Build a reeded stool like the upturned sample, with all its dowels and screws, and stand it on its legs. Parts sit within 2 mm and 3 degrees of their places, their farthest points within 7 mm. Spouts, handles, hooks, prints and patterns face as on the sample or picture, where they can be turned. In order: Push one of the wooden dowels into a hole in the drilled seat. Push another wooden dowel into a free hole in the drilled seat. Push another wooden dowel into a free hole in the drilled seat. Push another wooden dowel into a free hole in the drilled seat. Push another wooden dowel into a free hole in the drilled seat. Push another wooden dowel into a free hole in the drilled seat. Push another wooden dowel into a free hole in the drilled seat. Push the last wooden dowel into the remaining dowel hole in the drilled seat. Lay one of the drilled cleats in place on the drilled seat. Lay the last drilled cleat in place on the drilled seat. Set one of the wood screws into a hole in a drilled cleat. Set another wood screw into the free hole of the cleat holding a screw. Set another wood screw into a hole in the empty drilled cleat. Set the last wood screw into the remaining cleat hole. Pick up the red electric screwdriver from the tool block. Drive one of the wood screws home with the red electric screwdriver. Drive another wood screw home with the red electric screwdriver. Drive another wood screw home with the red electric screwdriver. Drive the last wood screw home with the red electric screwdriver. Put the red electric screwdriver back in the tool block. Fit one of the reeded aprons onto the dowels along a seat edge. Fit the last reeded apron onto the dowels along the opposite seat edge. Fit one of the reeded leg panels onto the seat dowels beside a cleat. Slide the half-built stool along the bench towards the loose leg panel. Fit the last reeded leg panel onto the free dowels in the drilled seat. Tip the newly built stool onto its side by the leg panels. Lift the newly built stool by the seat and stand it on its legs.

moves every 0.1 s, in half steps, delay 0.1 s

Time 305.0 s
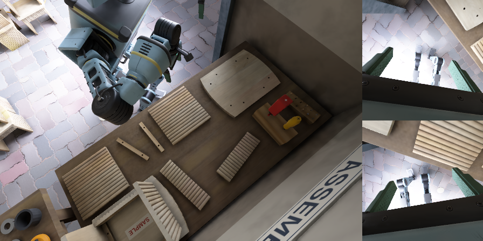C570 R481674371500600500463500407110e438630309 L518654437500600501464500407110e517615513

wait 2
L497502495498500501500
L495504489495498503500
L492506481493496507500e500500497
L489508474490492510500e499498498
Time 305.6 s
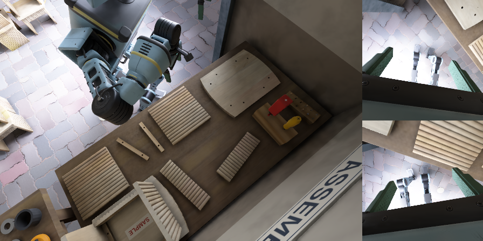C570 R481674371500600500463500407110e438630309 L517655435497600498465497406110e517615513

L484508467486490512500e500500497
L481510459483490514500e502502496
L479510453481486518500e503502493
L478508447479484519500e503502493
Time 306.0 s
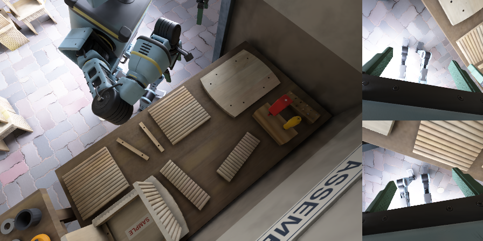C570 R481674371500600500463500407110e438630309 L513657427487598485475482405110e517615511

L476504441476480522500e503502493
L477502436474478526500e503502493
L479498432474474528500e503502493
L482494429473470531500e503504490
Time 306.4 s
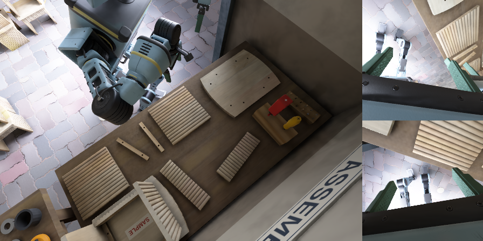C570 R481674371500600500463500407110e438630309 L508657413474590465496462407110e518615509

L487488426473468534500e503504490
L494484426472464537500e503504490
L503480424472460537500e503502490
L513478425473458538500e505506489
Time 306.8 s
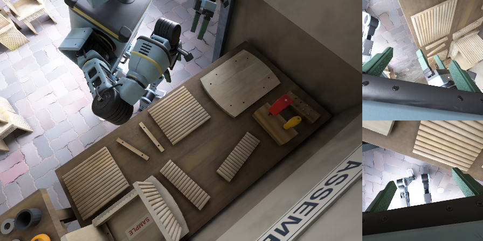C570 R481674371500600500463500407110e438630309 L506654397465572440532449420110e518616507

L524476430473456541500e505506489
L536476433473452541500e503504490
L550476438474450540500e503504490
L560478446474450540500e503504490
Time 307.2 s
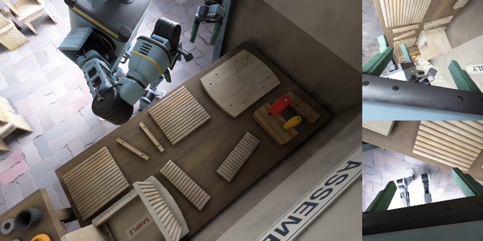C570 R481674371500600500463500407110e438630309 L514649382473548417571452449110e519617504

L571480455476448539500
L581486465478446538500
L586490473476446536500
L592494484477448533500
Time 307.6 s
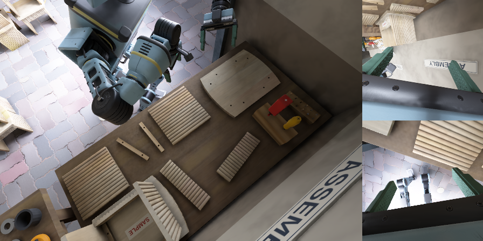C570 R481674371500600500463500407110e438630309 L531646374498528404595471490110e520618502

L593500496479448532500
L592506506479448529500
L589508516481450525500
L587512522483454524500
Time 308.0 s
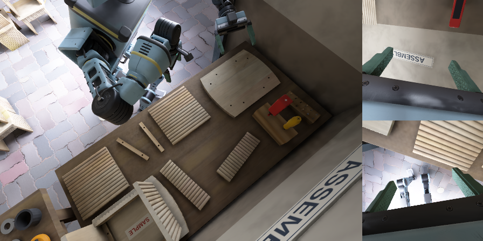C570 R481674371500600500463500407110e438630309 L551647374531516406595494530110e520618499

L581514529485456520500
L573518534485458518500
L564516536488460514500
L557516536489464512500
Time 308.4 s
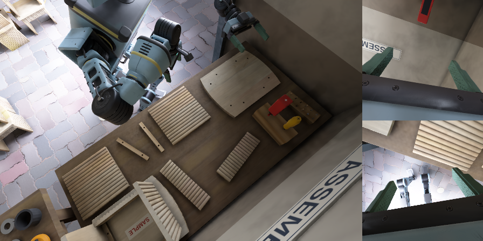C570 R481674371500600500463500407110e438630309 L567650382557512419581511558110e520619498

L547514533490470510500
L539514531491474509500e501502494
L532510529493478507500e498496494
L522506521495484503500e499498496
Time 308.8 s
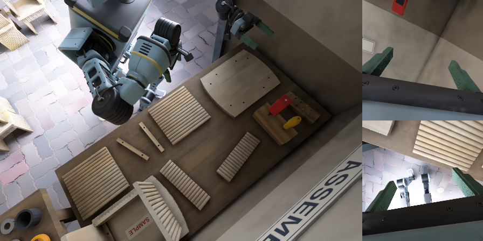C570 R481674371500600500463500407110e438630309 L576653388571512431566521572110e521619497

L516506516497488502500e499498498
L509504509498492501500
hold
L500500500
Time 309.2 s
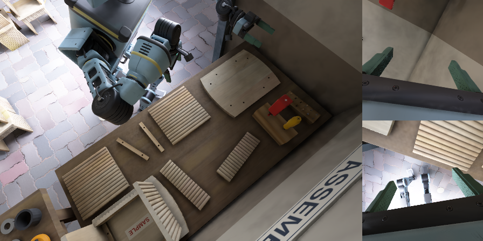C570 R481674371500600500463500407110e438630309 L578654391575511435561523576110e521619496

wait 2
L501486502502498503500e498494504
L501474502505496507500e495488506
L500470500506496505500e492484503
L500476500506496505500e493484500
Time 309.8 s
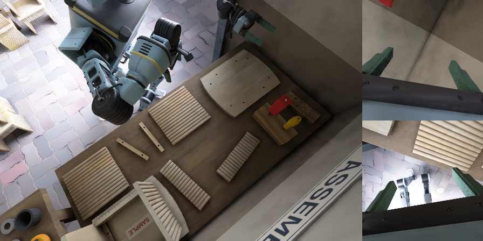C570 R481674371500600500463500407110e438630309 L579650391576515437559523577110e520617497

L500484500e494488499
hold
L500502500
hold
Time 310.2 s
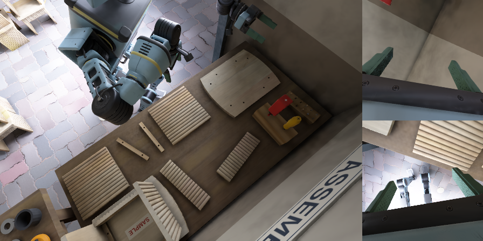C570 R481674371500600500463500407110e438630309 L579648391577518439558522579110e519616497

hold
B505496500
B513490501
B522483501
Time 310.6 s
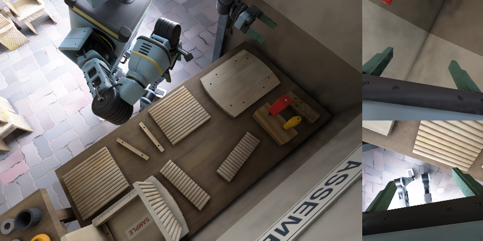C570 R481673370500600499463499407110e439630307 L579647390577517438558522578110e520616494

B530477501
B536473501
B541469502
B544467502
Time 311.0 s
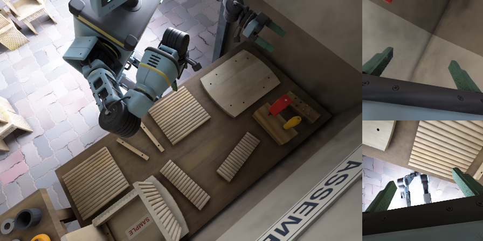C570 R491674356500600499463499407110e450630291 L588647376577517439558522579110e530616479

B544466502
B543468502
B539470502
B534474501
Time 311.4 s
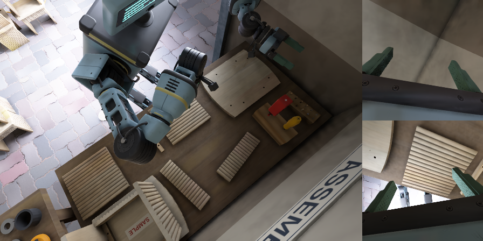C570 R504674335500600500464500407110e463630271 L602648356577518439557522579110e542616459

B527480501
B519486501
B510492500
hold
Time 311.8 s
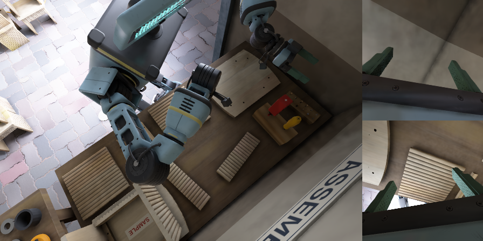C570 R512674324500600500464500407110e469630261 L609648345578518440557522579110e548616450

hold
hold
hold
hold
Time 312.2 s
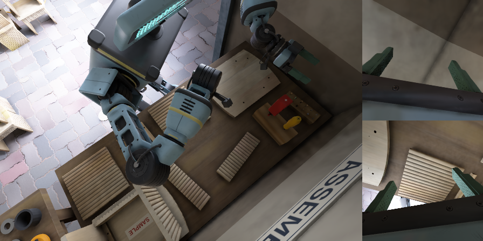C570 R511674324500600500464500407110e469630262 L609647345578517439557522579110e548616450

hold
hold
L501502502495494503460e506512501
L504504502490488510460e512526499
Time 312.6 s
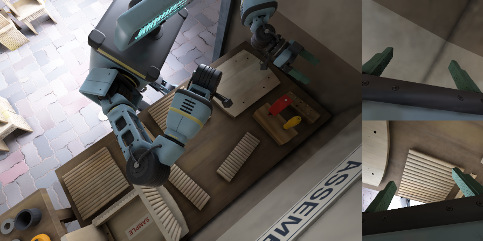C570 R511674324500600500464500407110e469630262 L609647345578517440556522579109e548617450

L505506504483482514460
L506506505480478517460
L503508505478476518460
L506510505479476519460
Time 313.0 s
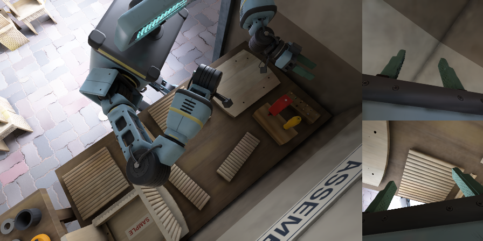C570 R511674324500600500464500407110e469630262 L610649346584519449541538583051e550621447

L506510505478476521500
L507510507477476519500
L506512505478476518500
L506510505478476518500
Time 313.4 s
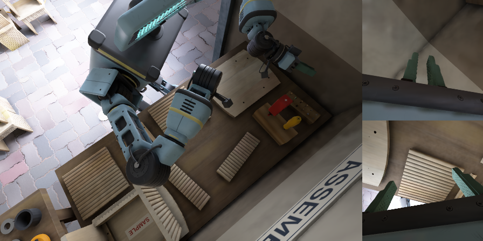C570 R511674324500600500464500407110e469630262 L611651347589524461520557580019e551624443

L506512505478476521500
L506512505478476521500
L506514505478474518500
L506514505478474518500
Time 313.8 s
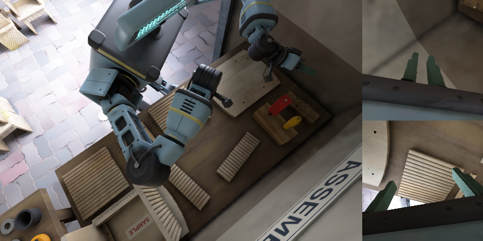C570 R511674324500600500464500407110e469630262 L612654348591532473496571571019e552627438

L506514505479476519500e499508478
L507516507479476519500e499508481
L506516505477476519500e499508481
L506518505477476519500
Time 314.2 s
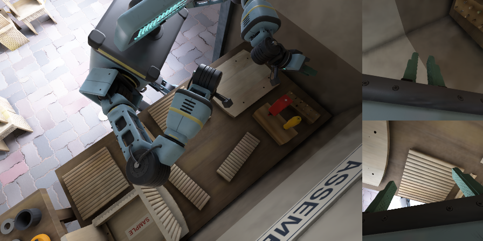C570 R511674324500600500464500407110e469630262 L614657349590541484473579556019e551629434

L506518505478476518500
L506522505479476519500
L506520505478476521500
L506522505477476519500
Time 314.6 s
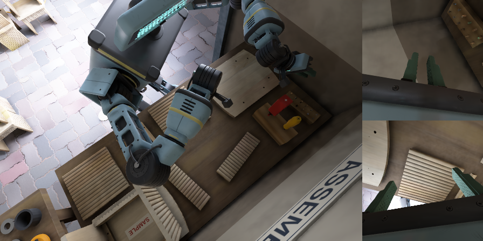C570 R511674324500600500464500407110e469630262 L615661351585552493453581535019e552632430

L506522505478476518500
L506526505479476519500
L505526504479474519500
L505526504477476519500
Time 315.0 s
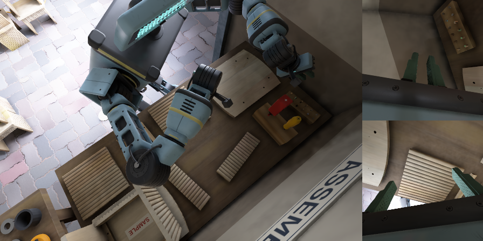C570 R511674324500600500464500407110e469630262 L616666352577563498437577511019e551636426

L505528504477476519500
L505530504478476518500
L504532502479476519500
L505532504479476519500
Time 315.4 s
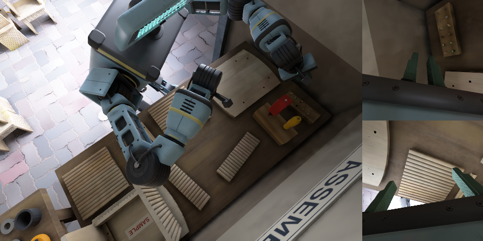C570 R511674324500600500464500407110e469630262 L617672352568573500427567486019e551640423

L505534504478476518500
L504534502477476519500
L504538502477476519500
L506538501478476518500
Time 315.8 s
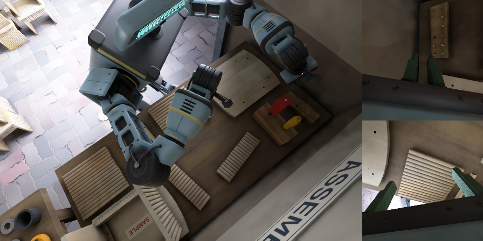C570 R511674324500600500464500407110e469630262 L618680353556583499423552462019e551645421

L506540501478476518500
L503542500477476519500e501514494
L503544500478476521500
L504544499478476518500
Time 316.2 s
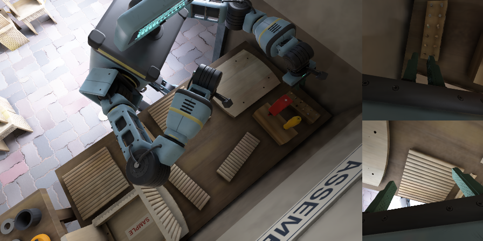C570 R511674324500600500464500407110e469630262 L619689353545589494426533441019e551649420

L504548499478476518500
L503546500478476518500
L503544500480478517500
L504540499483482514500
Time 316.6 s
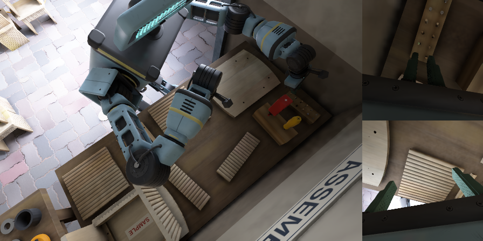C570 R511674324500600500464500407110e469630262 L620699353534593486435512425019e550654419

L503532500486486512500
L502522499491490509500
L500512500495494503500
hold
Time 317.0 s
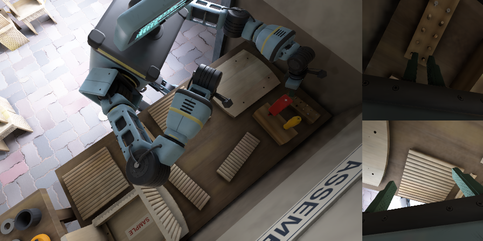C570 R511674324500600500464500407110e469630262 L620705353528594481443500418019e550657418

L501500502500500500500
hold
hold
L495516496
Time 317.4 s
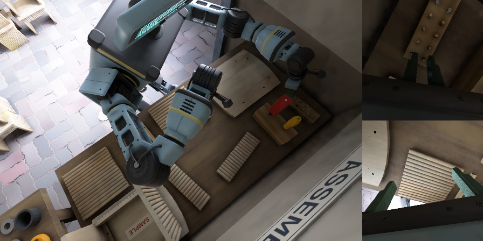C570 R511674324500600500464500407110e469630262 L620705353528594481443500418019e550657418

L491532494
L492538496
L496532498
L500518500
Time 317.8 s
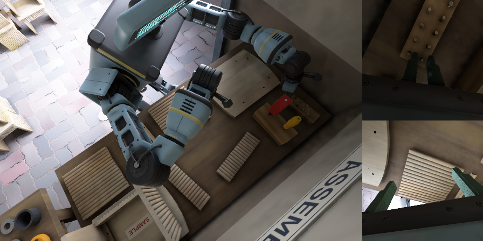C570 R511674324500600500464500407110e469630262 L619712352528594481443500418019e550661418

hold
L500500500
L500500500500500500481
hold
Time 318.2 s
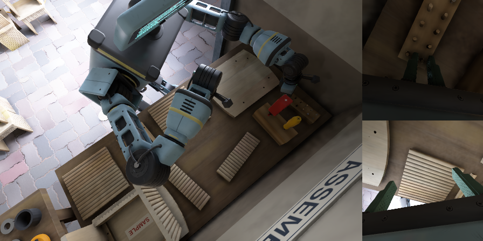C570 R511674324500600500464500407110e469630262 L619713352528594481443500418018e550661418

hold
hold
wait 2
L500476500
L496454501498500501500
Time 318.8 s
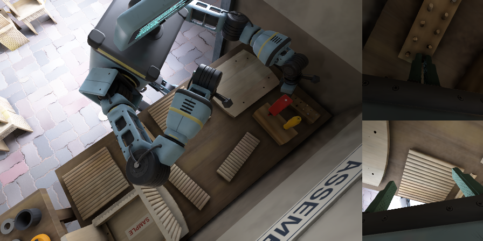C570 R511674324500600500464500407110e469630262 L619713352528594481443500418006e550661418

L476448504493500505500
L453454509487502509500e524498576
L433462516482502513500e523508596
L417470517480500517500e516516596
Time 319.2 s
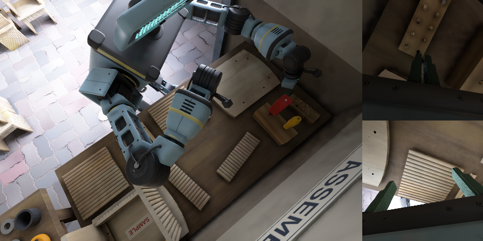C570 R511674324500600500464500407110e469630262 L612702353524594474443493418006e554660432

L405474518482496515500e509520589
L396476519486494512500e504518578
L393484521494490509500e499514564
L392494524503484505500e498506546
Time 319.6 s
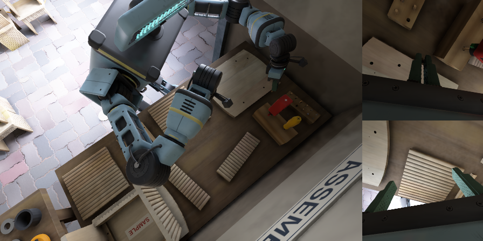C570 R511674324500600500464500407110e469630262 L591697358517592464447478418006e555663450

L392504527510480500500e498504528
L393512531513478498500e498502518
L394518533512476496500e500502510
L397520534512476496500
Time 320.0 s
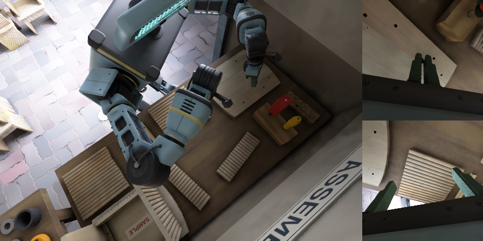C570 R511674324500600500464500407110e469630262 L568698364523594474460484410006e555664455

L399520534512476496500
L405518532510478498500e500502483
L413520529509480499500e502482479
L422518528509482499500e504464475
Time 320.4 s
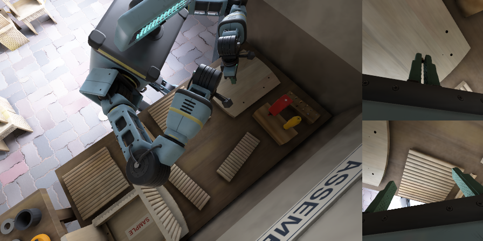C570 R511674324500600500464500407110e469630262 L548701372530594485475493403006e555663452

L428516526509484499500e506456474
L431514524506486498500e504452471
L439514521504488499500e502454472
L451512517504490499500e499460467
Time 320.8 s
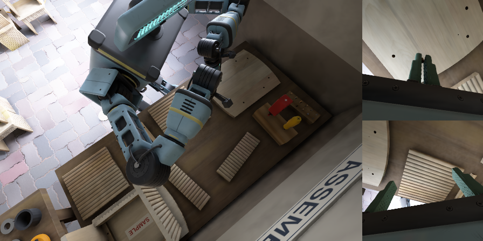C570 R511674324500600500464500407110e469630262 L532705378534594493487498401006e556653446

L468508513504492499500e499472474
L485502506e500486490
hold
hold
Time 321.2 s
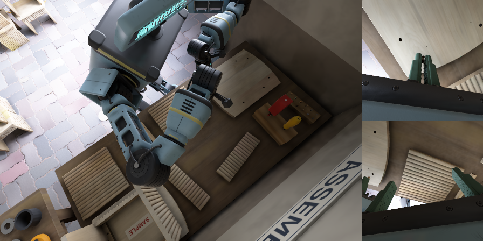C570 R511674324500600500464500407110e469630262 L527706380535594497491500400006e556650442

hold
L502508496
L503516493
L501520492500500503500
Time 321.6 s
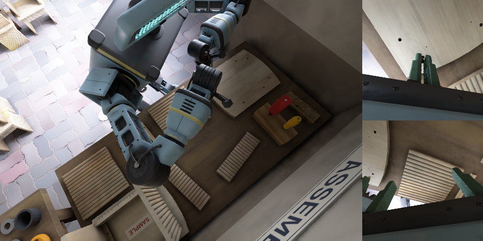C570 R511674324500600500464500407110e469630262 L527708379535594497491500400006e556651442

L501518494
L500514497500498500500
L502512499
L500514500
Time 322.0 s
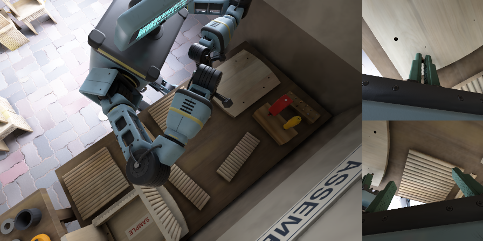C570 R511674324500600500464500407110e469630262 L527711378534594497492500400006e556653441

L500514500
hold
hold
L500500500
L500496500
